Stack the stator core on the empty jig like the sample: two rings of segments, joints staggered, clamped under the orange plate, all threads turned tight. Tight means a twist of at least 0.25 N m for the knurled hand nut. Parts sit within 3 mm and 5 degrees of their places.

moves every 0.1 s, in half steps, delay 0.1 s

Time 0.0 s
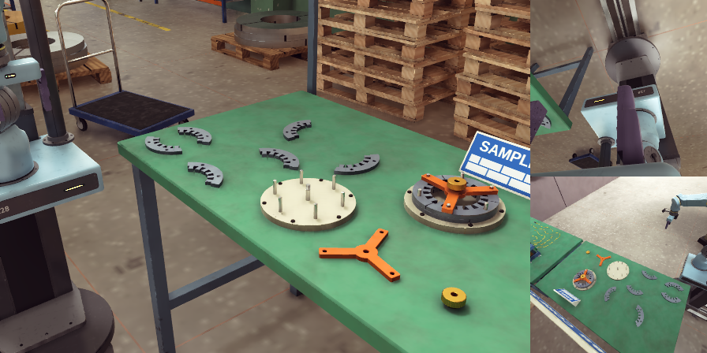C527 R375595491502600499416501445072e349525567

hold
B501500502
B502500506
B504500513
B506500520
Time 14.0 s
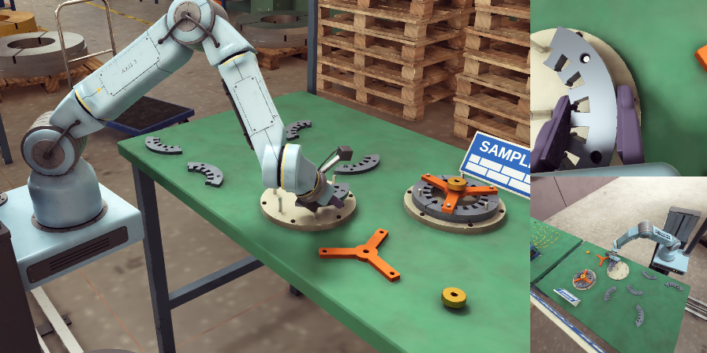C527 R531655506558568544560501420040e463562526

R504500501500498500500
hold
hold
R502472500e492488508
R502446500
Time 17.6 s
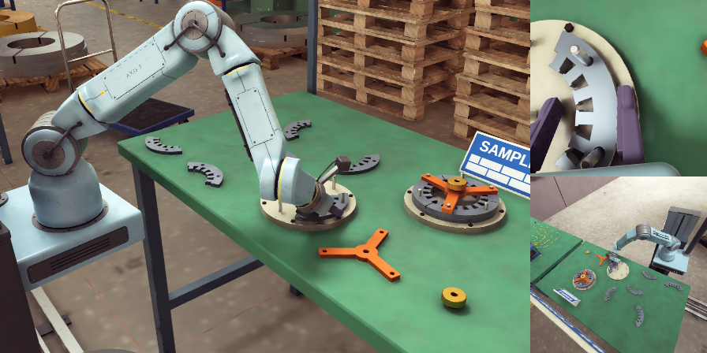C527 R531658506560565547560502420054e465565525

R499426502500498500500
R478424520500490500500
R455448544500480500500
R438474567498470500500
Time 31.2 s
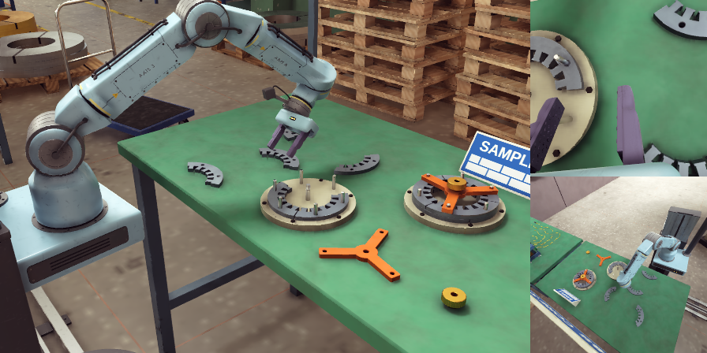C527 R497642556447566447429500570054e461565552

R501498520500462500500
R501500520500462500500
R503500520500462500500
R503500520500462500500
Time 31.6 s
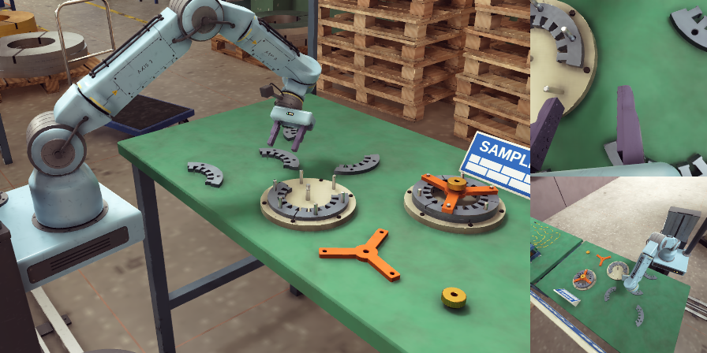C527 R497642560464566434412500548054e458563558

R501500522500462498500
R501500522500464498500
R503500522500462500500
R504500524500460500500
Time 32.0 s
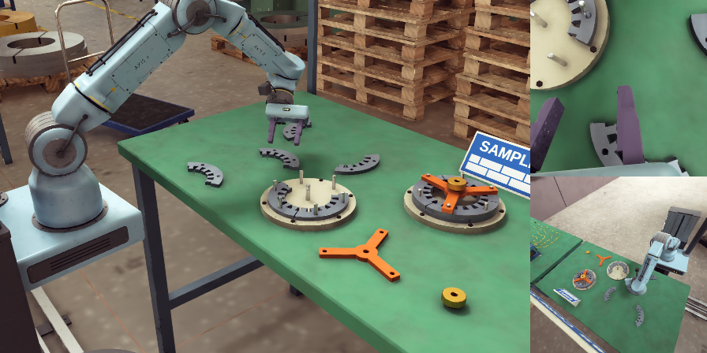C527 R498642565484566427402500521054e453560562

R502500524500462500500e485486506
R502500524500462500500
R503500522500462500500
R502500524500462500500
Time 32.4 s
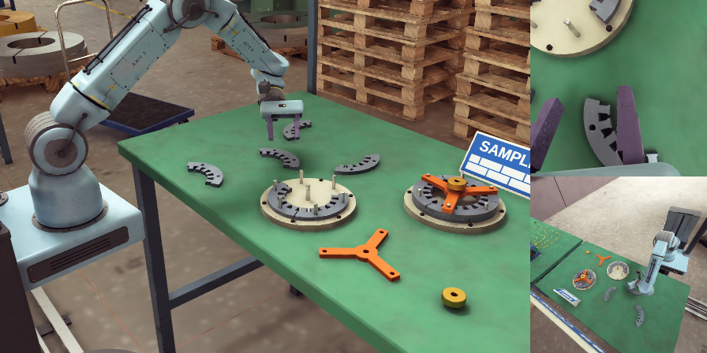C527 R498642570506566425400500492054e450557564

R504500524500462500500
R504500524500462500500
R502500526500462498500
R502500526500462498500
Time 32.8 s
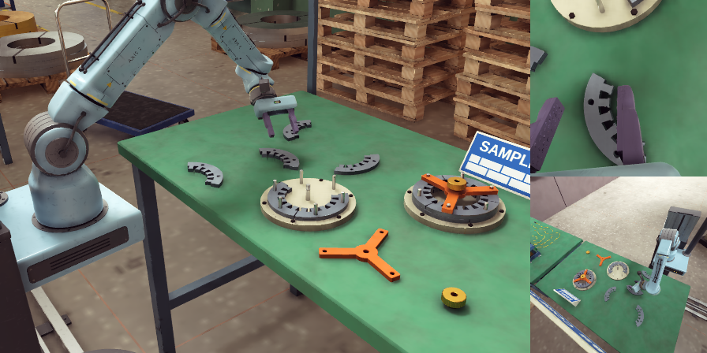C527 R499642575527566430407500464054e446554565

R502504524500464500500
R501518522500468500500
R500536518500474500500
R501540512500484500500e516518504
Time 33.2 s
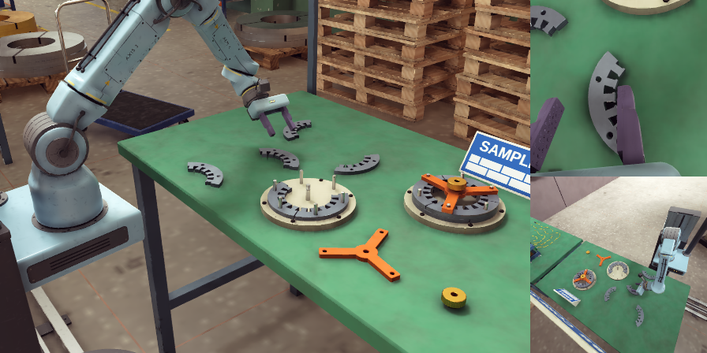C527 R499645581544566439419500441054e443552566

R501530504
R502518500
R500506500500500500500
hold
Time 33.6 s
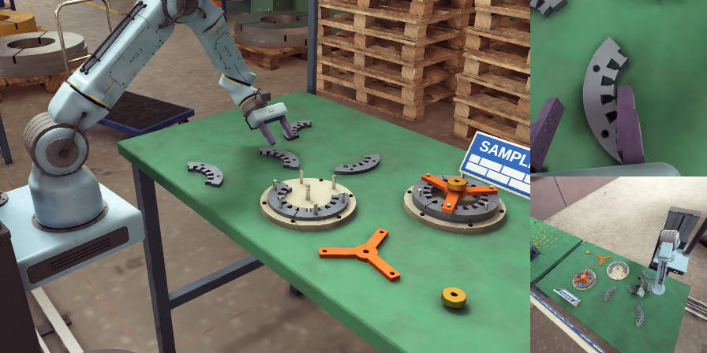C527 R499650582547566441422500437054e445555567

hold
R512526497500498500500
R520552497
R516552498500498500500
R506536499500498500500
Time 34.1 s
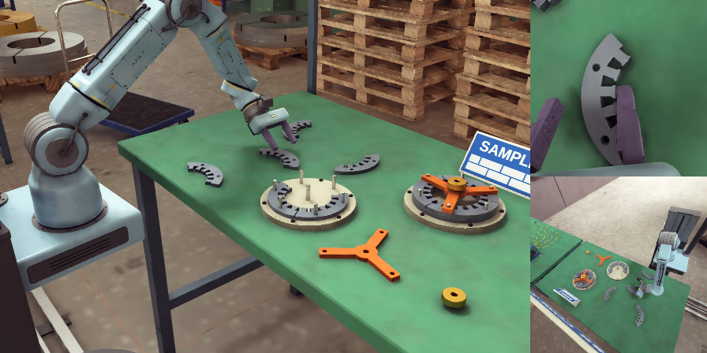C527 R501656581548566442423500437054e448559568

R500516500
hold
hold
R500500500
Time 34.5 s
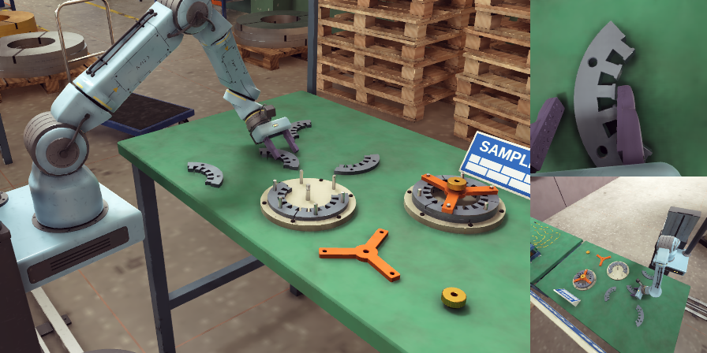C527 R502660581548566442423500436054e450562570

R500502500500500500473
hold
R500500500
hold
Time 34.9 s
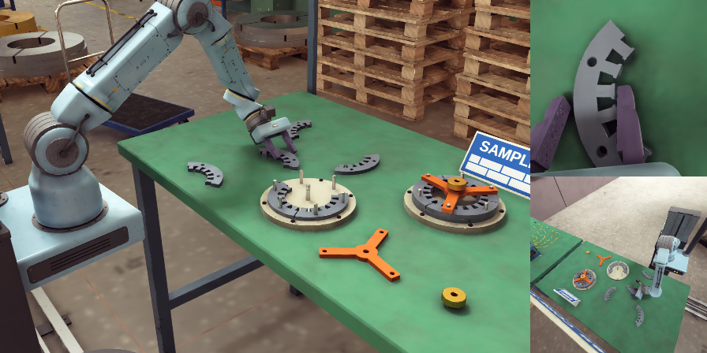C527 R502661581548566442423500436042e450562570

hold
hold
R500492500
R501456498
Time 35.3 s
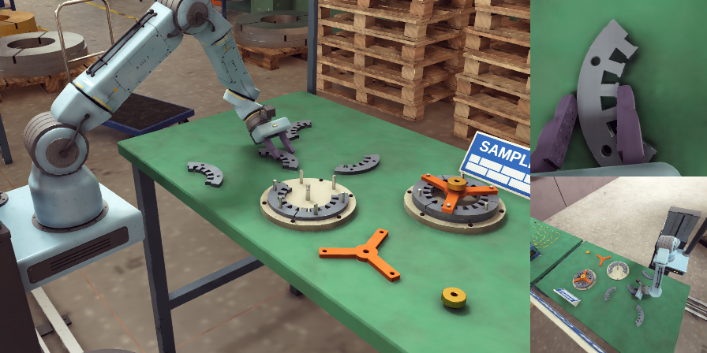C527 R502661581548566442423500436038e450562570

R504420491500498500500
R511412468500490500500
R523428445500484500500e474442436
R535458423500478500500e487456429
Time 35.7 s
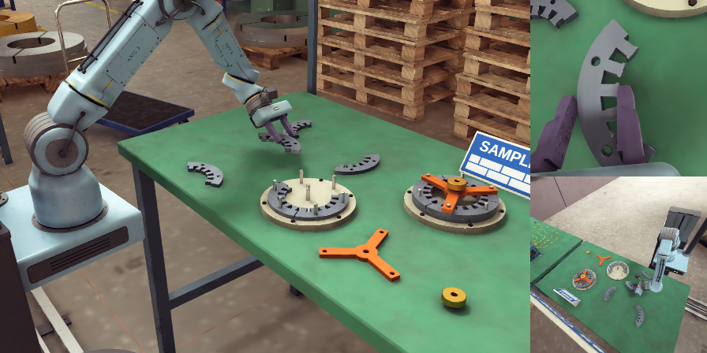C527 R504646577551566444427499432038e445553564

R538484414500474500500e494468434
R539496408500472498500e497474437
R539498408500472498500e499478436
R537498410500472500500
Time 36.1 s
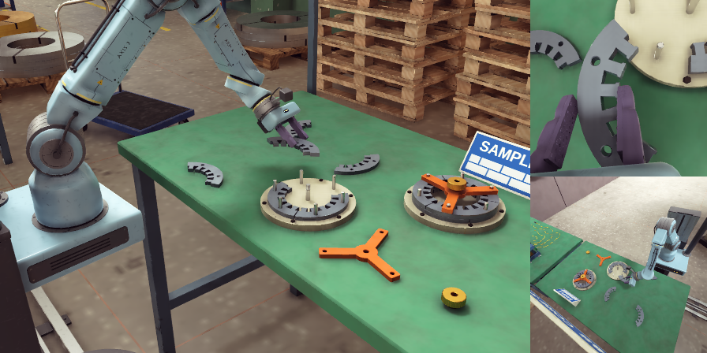C527 R513642558561565455441500419038e443545550

R536498413500474500500
R530498422502476500500
R527498436502480500500
R519498454500486500500
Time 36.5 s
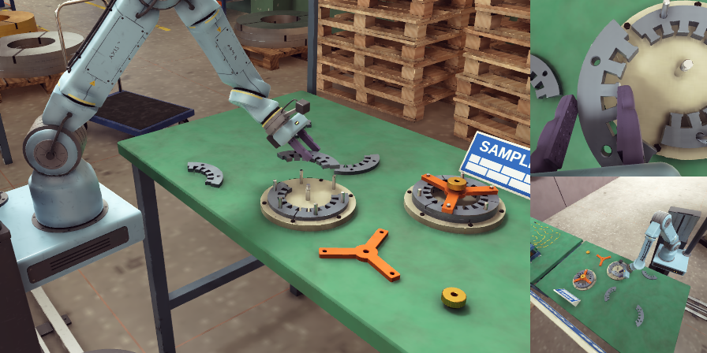C527 R520642540568566468458500409038e443542536

R513498470500492500500
R506498484500496500500
R502498493500498498500
hold
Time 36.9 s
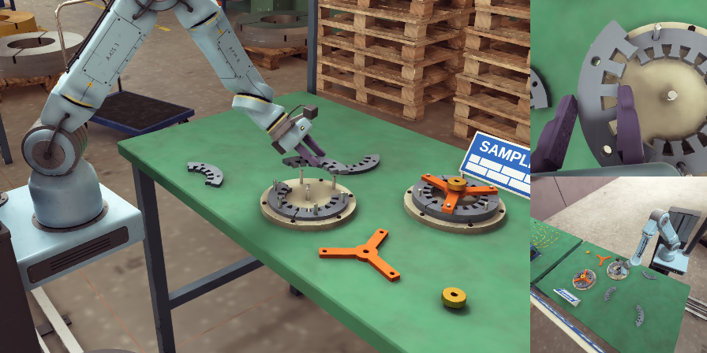C527 R523642534570566472463500407038e443542531

R500498500
hold
hold
R500508502
R499518504500502500500
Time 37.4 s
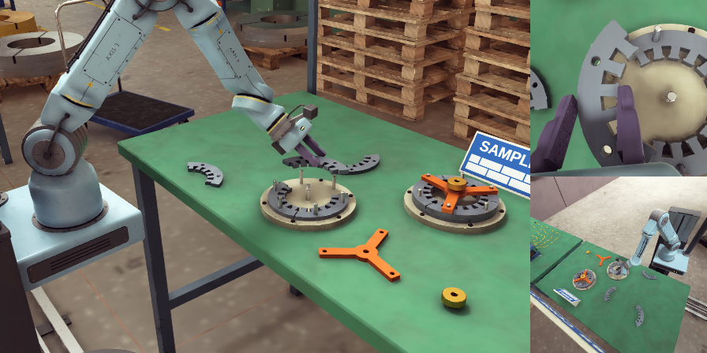C527 R523642534570565472463500407038e443542531

R499522504
R500520502
R500518500
R500516500
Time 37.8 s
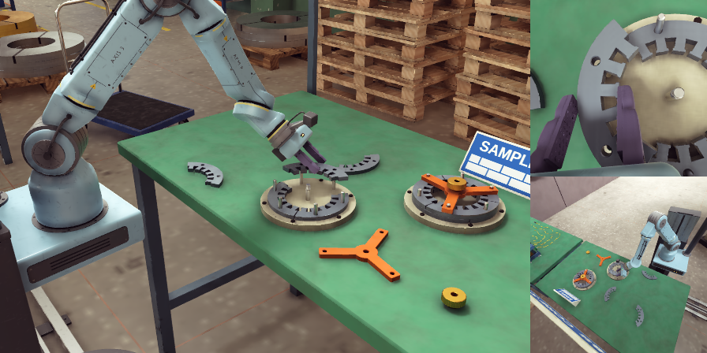C527 R523647535570565471462500407038e447544531

R498520499
R500530500
R500532500
R500528502
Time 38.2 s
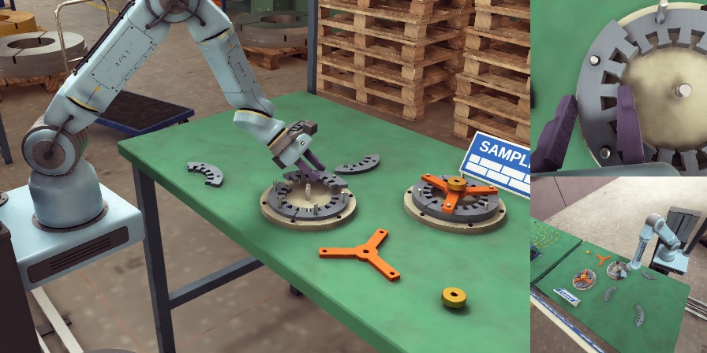C527 R523653535570566471462500407038e450547532

R500520500
R500512502
R500506500
R500500500500500500500
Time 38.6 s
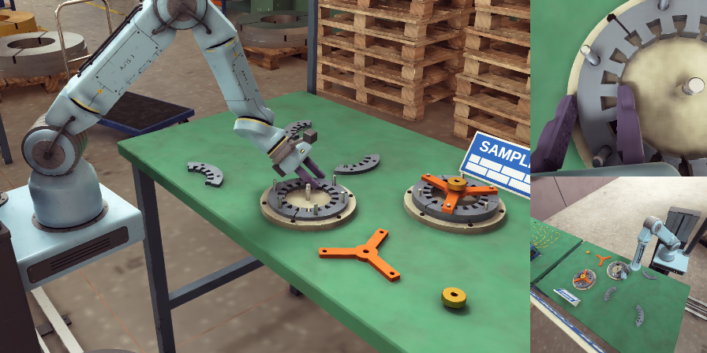C527 R523657535570566471462500407038e453551532

hold
hold
R500502500498500500515
hold
hold
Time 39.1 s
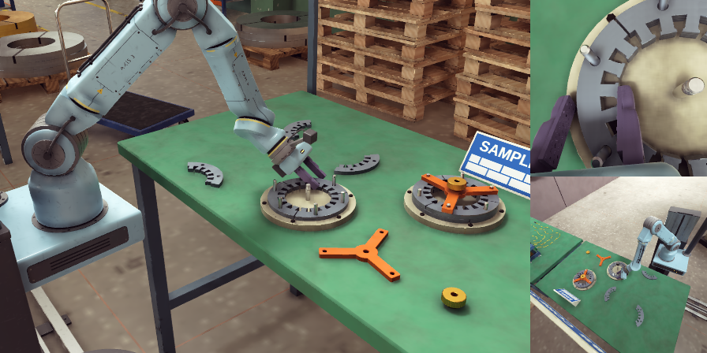C527 R523657535570565471462499407047e454551532

hold
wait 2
R500464500
R494430500e449454492
R467426508502506501500
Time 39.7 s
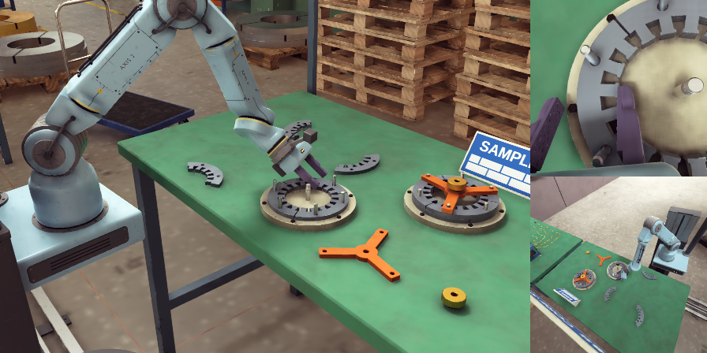C527 R523655535570566471462499407053e452549532

R443450518502514501500
R423478531500520502500
R410500535500522502500
R404510538500522502500
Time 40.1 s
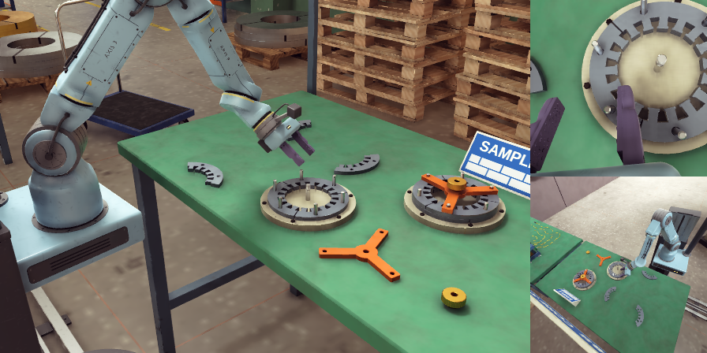C527 R512643538567566466455500411053e440540535

R404512536500524500500
R402514537500524500500
R402512539500524502500
R404512538500524502500e490500533
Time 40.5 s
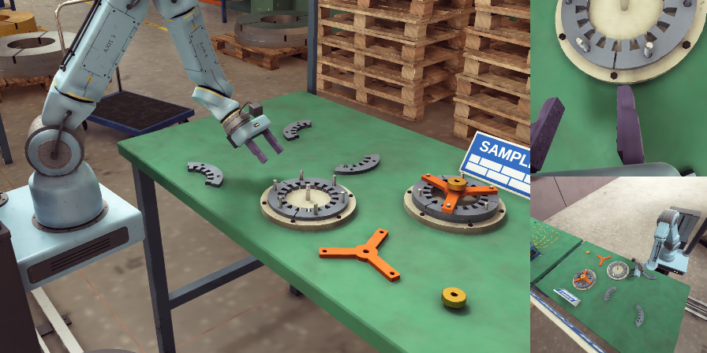C527 R491645546560567456440500420053e435538543

R404512538500524502500
R404514538500524502500
R404512538500522502500
R416512533502520500500
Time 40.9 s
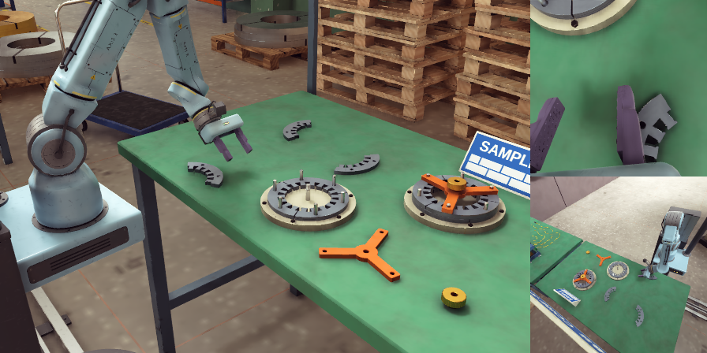C527 R470648554551568447428500431053e432538551

R429510528502518500500
R450508521500514502500
R467504515500510502500
R483502506
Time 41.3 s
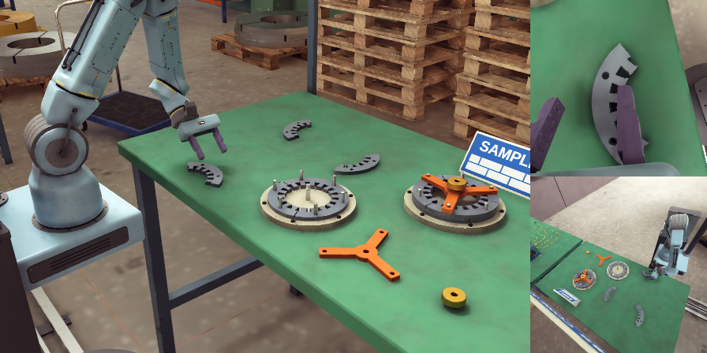C527 R455650560543568441419500441053e430539558

hold
hold
hold
R510530500
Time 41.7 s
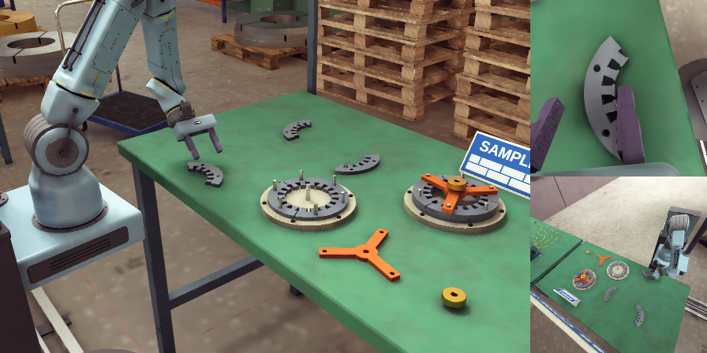C527 R453650561542569441418500443053e430539559

R518556500498500499500
R515556501e550548529
R504536501e533532517
R500518500e515514509
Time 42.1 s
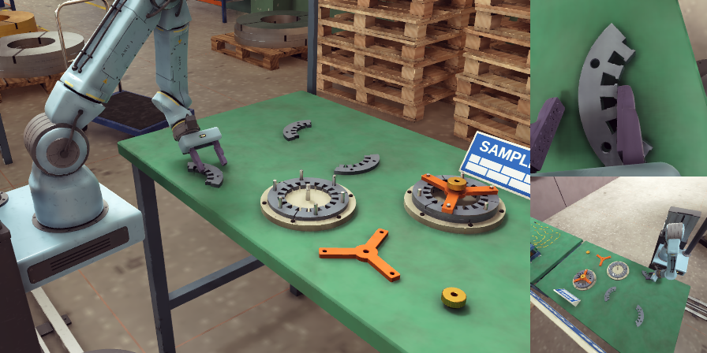C527 R455659561542568440418500443053e437547564

hold
hold
hold
R500500500500498500473
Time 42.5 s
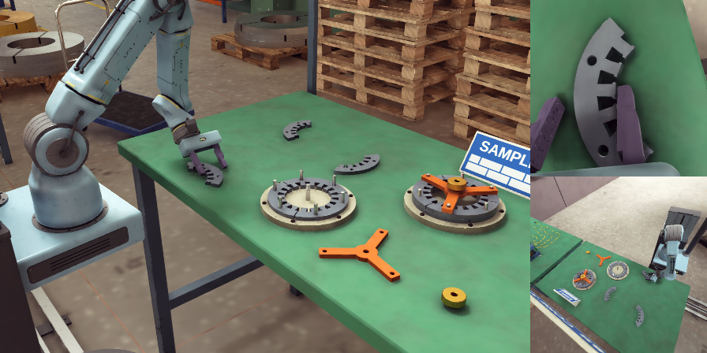C527 R455661561542568440418500443053e439549565

hold
hold
hold
hold
